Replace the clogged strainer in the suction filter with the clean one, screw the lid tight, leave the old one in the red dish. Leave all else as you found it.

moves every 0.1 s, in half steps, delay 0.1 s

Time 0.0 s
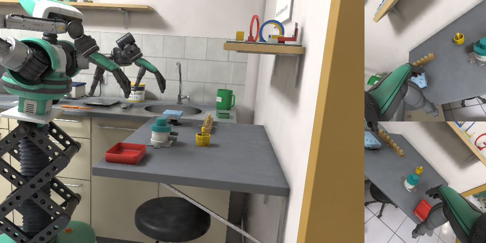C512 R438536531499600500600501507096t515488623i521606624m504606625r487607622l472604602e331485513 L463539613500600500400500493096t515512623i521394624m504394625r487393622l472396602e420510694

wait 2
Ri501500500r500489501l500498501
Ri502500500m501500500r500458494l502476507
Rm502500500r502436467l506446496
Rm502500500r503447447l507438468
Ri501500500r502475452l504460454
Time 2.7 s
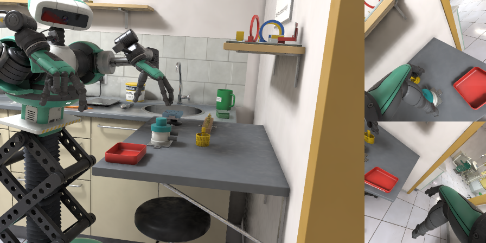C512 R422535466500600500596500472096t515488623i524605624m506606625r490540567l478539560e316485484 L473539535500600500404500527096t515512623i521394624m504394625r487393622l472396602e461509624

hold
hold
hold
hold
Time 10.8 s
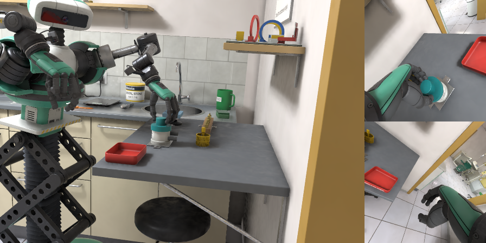C512 R422536465499600500596501472028t515526624i524568625m506568625r490540566l479539560e316485484 L481558553500600501420499560043t515482624i521424625m504424625r488424622l472422609e458494652

L502498502498596500500
L502500500498592502500
L504500500498596502500
L502502500498602502500
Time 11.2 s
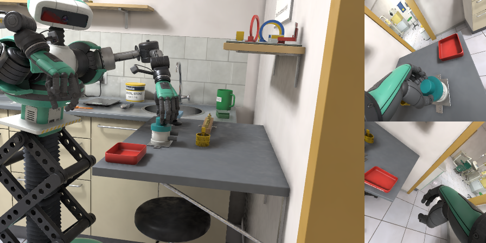C512 R422536465499600500596501472028t515526624i524568625m506568625r490540566l479539560e316484484 L481558553501600501468499595043t515482624i521424625m504424625r488424622l472422609e459503659

L502502500500608500500
L500500500500614500500
L500500500500618500500e512526398
L500500500500616500500
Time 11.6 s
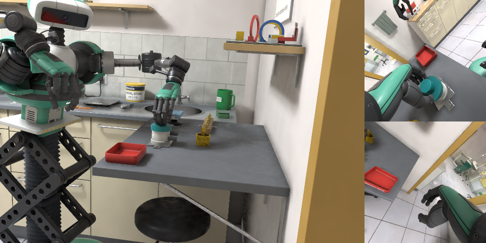C512 R422536465499600500596501472028t515526624i524568625m506568625r490540566l479539560e316484484 L482558553500600501547499588043t515482624i521424625m504424625r488424622l472422609e462514649

L500500500500600500500
L500500500500580500500t500499500i500501500r500501500
L500500502502552498500t500495500i500505500m500504500r500505500l500504500
L500500502502526498500
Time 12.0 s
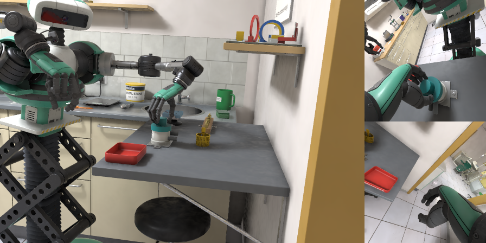C512 R422536464499600500596501472028t515526624i524568625m506568625r490540566l479539560e316485484 L482558553499600499593501538043t515482624i521424625m504424625r488424622l472422609e462516628

Lt500495500i500505500m500504500r500505500l500504500
Lt500496500i500499500m500504500r500505500l500504500
Lt500498500i500501500m500501500l500505500
Lt501483496i499510498m500504499
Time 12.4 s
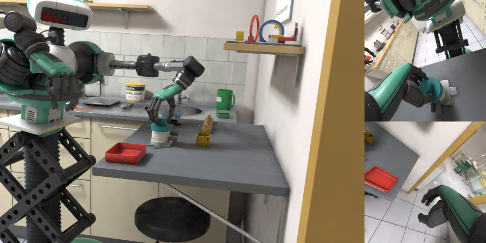C512 R422536464499600500596501472028t515526624i524568625m506568625r490540566l479539560e316485484 L481558553500600500596501527035t515478624i521428626m504427625r488430622l472426609e461516624

Lt503471490i499518495m500508497
L500500500500492500500e503492508
L500498500500468500500t503472490i499518495m501510497r500502500l500502500
L500498500500438500500t503470489i499519495m501511497
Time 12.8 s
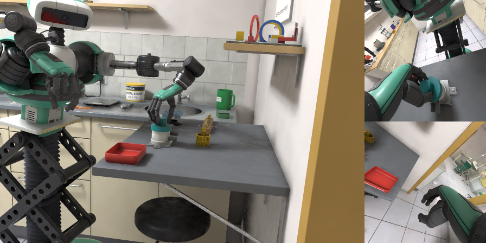C512 R422536465499600500596501472028t515526624i524568625m506568625r490540566l479539560e316485484 L482558553500600500596500528031t515475624i521429625m503428625r488433622l472430609e461516625

L500498500500408500500t503468488i499521494m501512497
L500498500500390500500t503465486i499522493e500490617
L500498500500382500500t503464485i499523493m501513496
L502498498498382500500t503466486
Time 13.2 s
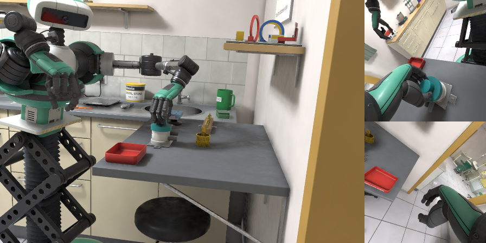C512 R422536465499600500596501472028t515526624i524568625m506568625r490540566l479539560e316485484 L481558553500600501566499575031t516474624i521428625m504428625r488434622l472432609e463515642

L502498498498390498500t503468487i499521494m501512496e480444573
L502498498498398500500t502470489m500511497
L504498498500404500500t502471490i499519495
L504498498500406500500t502473490i498518495m500510497e484430500
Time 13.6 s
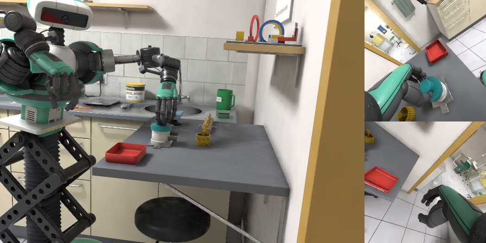C512 R422535465500600500596500472028t515526624i524568625m506568625r490540566l479539560e316484484 L481558553500600500496500600031t516474624i522428625m504428625r488434622l472432609e460506658

L504498498502406500500t502475492i498517496e490444485
L504498500502400500500t501476492i498516496m501508497e502478468
L506498499502392500500t501478493i499515496m501508498
L506498499500386500500
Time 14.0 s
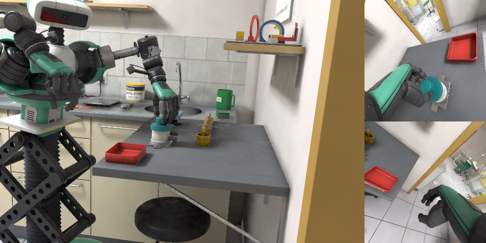C512 R422536464499600500596501472028t515526624i524568625m506568625r490540566l479539560e316484484 L481558553499600501436499577031t516475624i521428625m504428625r488434622l472432609e458496656

L506498499500380500500t501475492i499516496
L506498501502378500500t501472491i499517496m500509498e499480391
L506498501502378500500t502471490
L506498503504378500500e486492383
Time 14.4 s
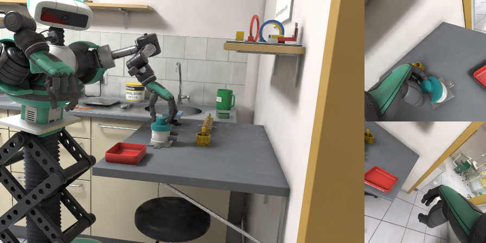C512 R422536464499600500596501472028t515526624i524568625m506568625r490540566l479539560e316485484 L481558552499600499400499508031t516476624i522430625m504429625r488434622l472432609e459493639

L506498503502378500500t502472491i498514496m501507498e481500391
L504498504502384500500t502473492
L505498505502394500500t502479494i499510497m501505498e482522419
L505498505502418502500t501492498i500504499m500502499
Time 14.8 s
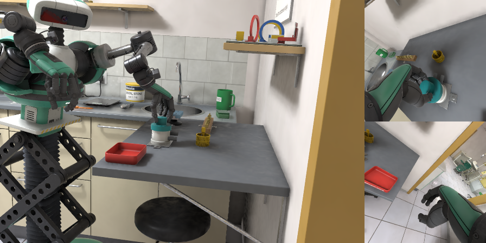C512 R422536464499600500596501472028t515526624i524568625m506568625r490540566l479539560e316485484 L482558552501600499426500433031t514476624i521430625m504429625r488434622l472432609e456494619

L502498504500444502500t501500500i501499500m499500500e496530464
L500498504500470502500t502500500m500499500r500498500l500498500
L500500504500492502500t502501500i500497500m500498500r500497500l500497500e504516500
L500500502500516500500t502501500i500497500m500497500r500496500l500496500e501490512
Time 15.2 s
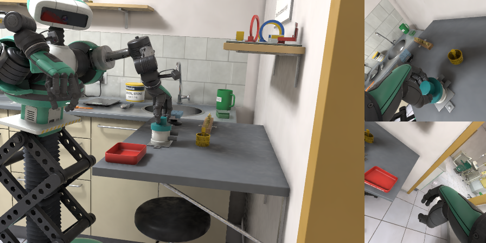C512 R422536464499600500596501472028t515526624i524568625m506568625r490540566l479539560e316484484 L482558552500600500460500408035t513480625i522430625m503429625r488434622l472432609e454499611

L500500500500536500500t501504499i500494500m500495500r500494500l500494500
L500498500500562500500t501503500i500496500m500497500r500492500l500492500e502464538
L498500500500586502500t501502500i499498500
L498500500500606502500t500499500
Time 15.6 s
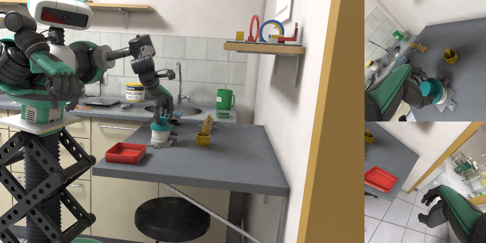C512 R422536464499600500596501472028t515526624i524568625m506568625r490540566l479539560e316484484 L482558552500600500441500419044t515483624i522425625m504425625r488428622l472425610e455496615

L498500500500614500500i499500500
L498498500498618500500
L496498500498620500500
L496498500498620500500
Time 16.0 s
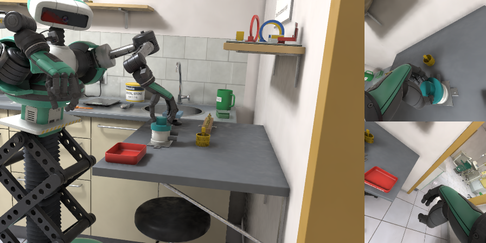C512 R422536464499600500596501472028t515526624i524568625m506568625r490540566l479539560e316485484 L482558552500600500402500482043t515483624i521424625m504424625r488424622l472422610e458492632

L496500502500620500500e500524603
L500500502498614500500
L500500502498608500500e497530573
L502500502498602500500
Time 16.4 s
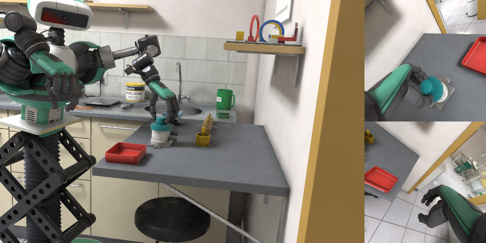C512 R422536465499600500596501472028t515526624i524568625m506568625r490540566l479539560e316485484 L481558553500600501415500552043t515482624i521424625m504424625r488424622l472422609e459496652

L502498502498596500500
L502502502498592502500
L502500500498592502500e511544491
L504502500500594502500
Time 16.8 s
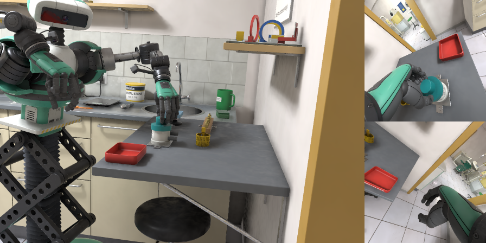C512 R422536465499600500596501472028t515526624i524568625m506568625r490540566l479539560e316484484 L481558553501600501476499597043t515482624i521424625m504424625r488424622l472422609e459504659

L502500500500602500500
L500500500500612500500e517540423
L500500500500616500500
L500500500500616500500
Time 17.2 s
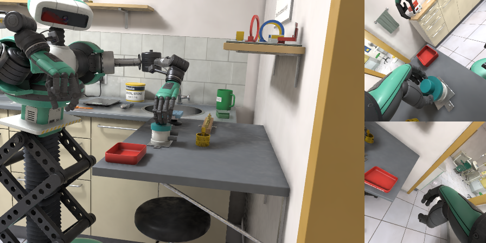C512 R422536465499600500596501472028t515526624i524568625m506568625r490540566l479539560e316485484 L482558553500600501544499590043t515482624i521424625m504424625r488424622l472422609e462513650

L500502500500604500500e499506387
L500500500500584500500
L500498500502556498500t500495500i500505500m500505500r500505500l500505500
L500500502502530498500l500509500
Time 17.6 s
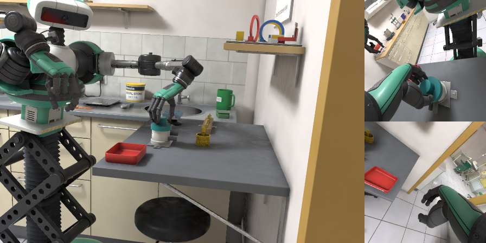C512 R422536464499600500596501472028t515526624i524568625m506568625r490540566l479539560e316484484 L482558553499600499592501540043t515482624i521424625m504424625r488424622l472422609e462515629

L500500502502512498500i500505500m500505500r500505500l500504500
Lt500496500i500499500m500505500r500505500l501504500
Lt501494499i500504499m501502499r500505500l501503500
L502500502t502478494i500512497m501506498
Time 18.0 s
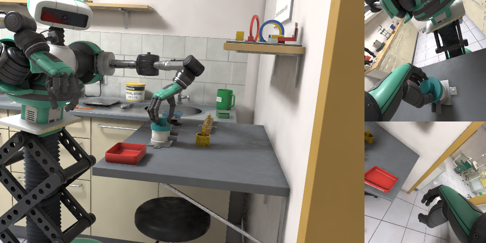C512 R422536464499600500596501472028t515526624i524568625m506568625r490540566l479539560e316484484 L481558553500600500596500526035t515479624i521427625m503429626r488430622l472428610e461515624

Lt504464487i499521494m501510496
L500500502500496500500t504462485i499522494m500512496
L500498500500472500500t504462484i499524493m500514495r500501500l500502500
L500498500500444500500r500502500e509498563
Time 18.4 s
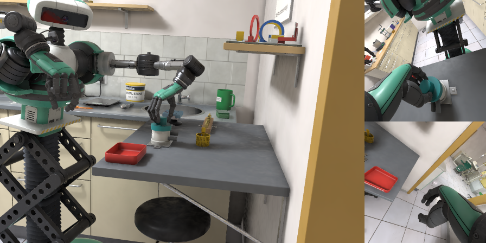C512 R422536464499600500596501472028t515526624i524568625m506568625r490540566l479539560e316484484 L482558553500600500596500527032t515475624i521428625m504429625r488433622l473431610e461515625

L500500500500414500500t505463485
L500500500500392500500t504466486i499524493m501514496e502490617
L500498500498380500500t504468488i499522494m501513496
L500498500498380500500t503471489i499520495m501512496
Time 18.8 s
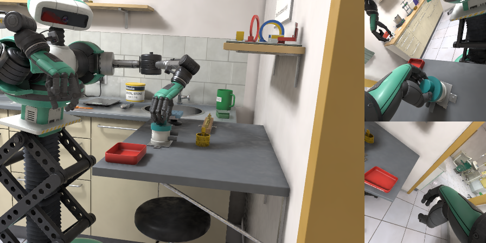C512 R422536465499600500596501472028t515526624i524568625m506568625r490540566l479539560e316485484 L482558553500600501569499572031t515474624i521428625m503429625r488435622l473433610e463514641

L500498498498388500500t502473491m501511497e481448577
L502498498498398500500t502474491i499519495
L502498498498404500500t502475492i499518496m501510497e481422524
L502498498500408500500t501476492i499517496
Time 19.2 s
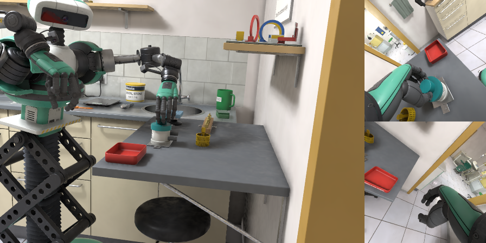C512 R422535465499600500596501472028t515526624i524568625m506568625r490540566l479539560e316485484 L481558553500600501499499600032t516475624i522428625m504429625r488435622l473433610e460505657

L502498498500410500500t501477493i499516496m500509497
L502500500500404502500i499515496e497468472
L502500500500396502500e507492457
L504500500502388500500
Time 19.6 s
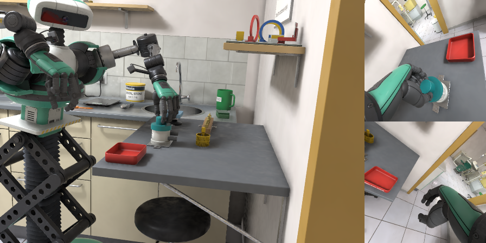C512 R422536464499600500596501472028t515526624i524568625m506568625r490540566l479539560e316485484 L481558553500600500440500580032t516476624i522428626m504429625r488435622l473433610e457494656

L504498500502382500500t501475492i498516496e503474409
L506498499502380500500t501473491
L506498499500378500500t501472491i499516496
L506500501500378500500e491500388
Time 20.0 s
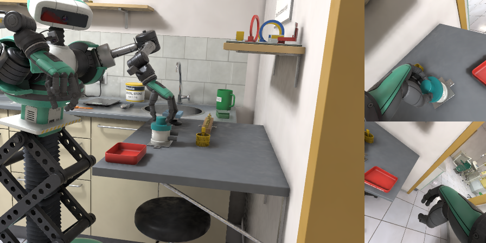C512 R422535464500600500596500472028t515526624i524568625m506568625r490540566l479539560e316484484 L481557552499600500401499514032t516477624i521429625m504430625r488435622l473433610e458490640

L506498503502378500500e483502391
L506498503502382500500e480510400
L506498503502390500500t503474492i499513497m501507498
L504498504500410500500t502487497i499506499m500503499
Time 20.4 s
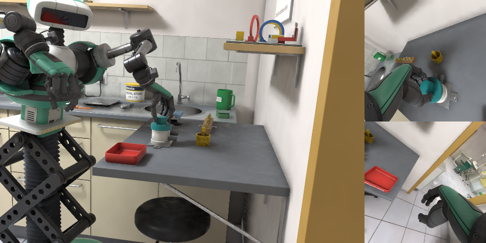C512 R422536464499600500596501472028t515526624i524568625m506568625r490540566l479539560e316485484 L482557552500600500422500437032t514477624i522430625m504430625r488435622l473433610e455491619

Re500500498 L504498504500436502500t501500500i500499500m500501500e498536462
L502500504498464502500t501501500i500499500m500499500r500499500l500499500
L502500504t501501500i500498500m500498500r500498500l500498500e506522499
L500500502498510500500t502500500i500497500m500497500r500497500l500497500e505500507
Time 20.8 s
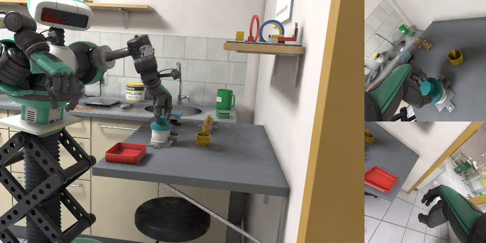C512 R422536464499600500596501472028t515526624i524568625m506568625r490540566l479539560e316485484 L482557552500600500460501409036t513481624i522430625m504430625r488435622l473433610e454497611

L500500500500530500500t502501500i500496500m500496500r500496500l500496500e498480518
L500500500500554500500t502502500i500496500m500496500r500490500l500490500
L498502500500578502500
L498500500500600502500t500501500
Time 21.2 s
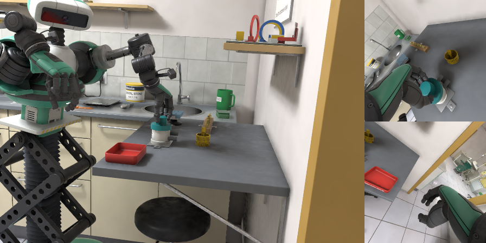C512 R422536464499600500596501472028t515526624i524568625m506568625r490540566l479539560e316485484 L482557552501600500444500417042t515482624i522426625m504426625r488430622l473428610e454495614

L498500500500614502500t500499500
L498498500498618500500
L498500500498620500500e509496610
L496500500498620500500
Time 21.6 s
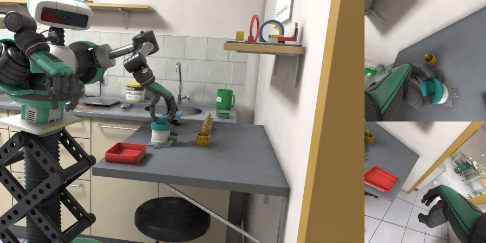C512 R422536465499600500596501472028t515526624i524568625m506568625r490540566l479539560e316485484 L482557552500600500403500477043t515483624i521424625m504424626r488424622l473421610e458492631

L496500502500620500500
L498498502498616500500e497526595
L500498502498610500500
L502500502498604500500
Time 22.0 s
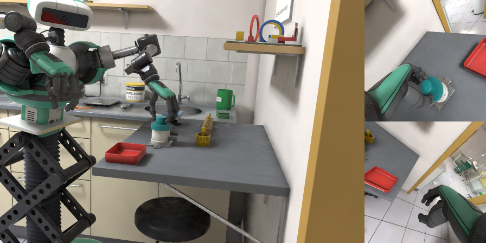C512 R422536465499600500596501472028t515526624i524568625m506568625r490540566l479539560e316485484 L481557553500600501417500555043t515482624i521424625m504424626r488424622l473421610e458495651

L502500500498598500500
L504500500498592502500
L504500502498592502500e510542497
L502500502498594502500
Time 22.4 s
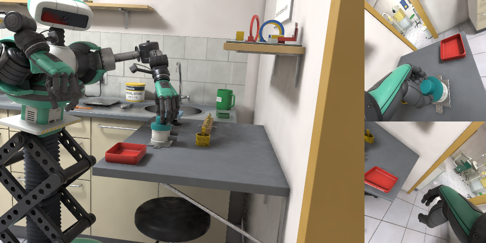C512 R422536465499600500596501472028t515526624i524568625m506568625r490540566l479539560e316485484 L481557553501600501471499596043t515482624i521424625m504424626r488424622l473421610e459503659

L500500500498598500500
L500502500500608500500e518544431
L502502500500616500500
L502500500500618500500
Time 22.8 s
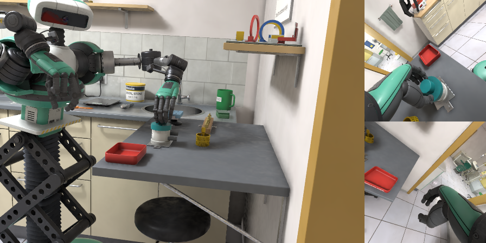C512 R422536465499600500596501472028t515526624i524568625m506568625r490540566l479539560e316485484 L481557553500600500538500593043t515482624i521424625m504424626r488424622l473421610e462512651

L500500500500610500500e501508385
L498498500500590500500
L500498500502566498500t500496500i500504500m500504500r500504500l500502500
L500500502502538498500t500495500i500505500m500505500r500505500l500508500
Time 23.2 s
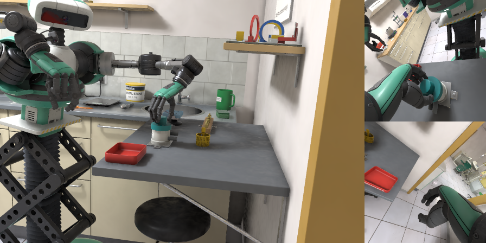C512 R422536464499600500596501472028t515526624i524568625m506568625r490540566l479539560e316485484 L482557553499600499590501543043t515482624i521424625m504424626r488424622l473421610e462515630

L500500502502516498500t500495500i500505500m500505500r500505500l500509500
Lt500495500i500501500r500505500l500503500
Lt500499500i499502500r500505500l500503500
Lt501483496i499510498m501506498r500505500l500503500
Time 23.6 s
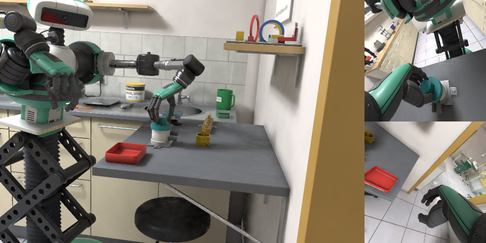C512 R422536464499600500596501472028t515526624i524568625m506568625r490540566l479539560e316485484 L481557553500600499596501527035t515478625i522428626m503428626r488429622l473429610e461515625

Lt503469489i499519495m501510496
Lt504460483i499523492m501513495
L500500500500480500500t504462484i499522493
L500500500500454500500i499524492m501515495r500501500l500502500e508498551
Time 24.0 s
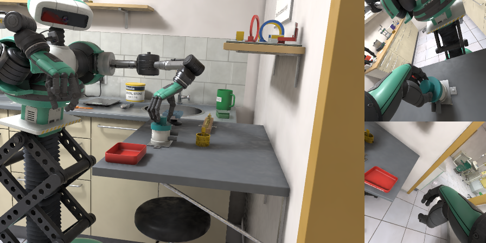C512 R422536464499600500596501472028t515526624i524568625m506568625r490540566l479539560e316485484 L482557553500600500596500527031t516475624i521429625m504428625r488434622l473432610e461515624

L500498500500422500500t503464485i499523493m501514496
L500498500500398500500t503467487i499522494
L500500500500384500500t502470489i499519495m501512497e494486622
L502498500498380500500t502474491i498517496m500511497
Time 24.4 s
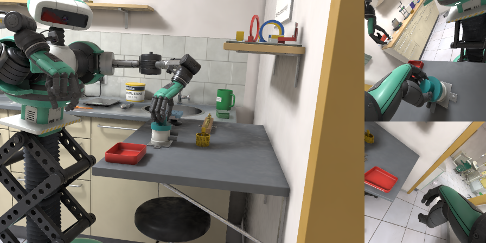C512 R422536465499600500596501472028t515526624i524568625m506568625r490540566l479539560e316485484 L481557553500600501574499568031t516474624i522429625m504428625r488435622l473434610e463515639

L502498498498384500500t501478493i498515496m500510497e482452585
L502498498498394500500t501481494i498514496e479434559
L502498498500402500500t500482495i499514497m501509498
L504498498500408500500
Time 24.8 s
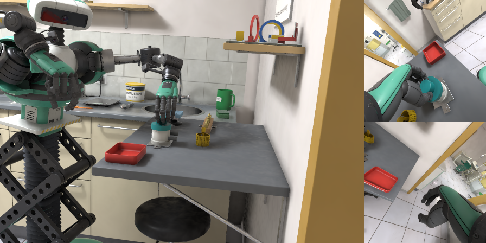C512 R422535465500600500596500472028t515526624i524568625m506568625r490540566l479539560e316485484 L481557553500600500504500600031t516475624i522428625m503428625r488435622l473434610e460506657

L504498500500410500500t501477493i499515496m501509497
L502498500500406500500t501474492i499515496e491454479
L502500500502400500500e502476462
L504500500502394500500
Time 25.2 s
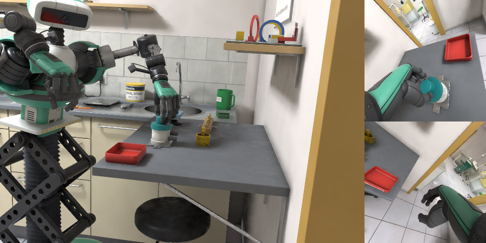C512 R422536464499600500596501472028t515526624i524568625m506568625r490540566l479539560e316485484 L481557552500600500444500583031t516476624i522429625m504429625r488435622l473434610e457494656

L504500500500388500500t501474491i498516496m500509497
L506498501500382500500e499474403
L506498501500378500500
L506498501502378500500
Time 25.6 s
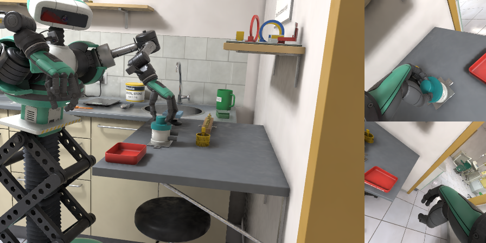C512 R422536464499600500596501472028t515526624i524568625m506568625r490540566l479539560e316485484 L481557552499600499403500522031t516476624i522430625m503430625r488435622l473434610e458490642

L506498503502378500500e489508391
L504498504502380500500i499513496m501507498e482508395
L505498505502386500500
L502498504500400502500t502482496i500508498m501504499
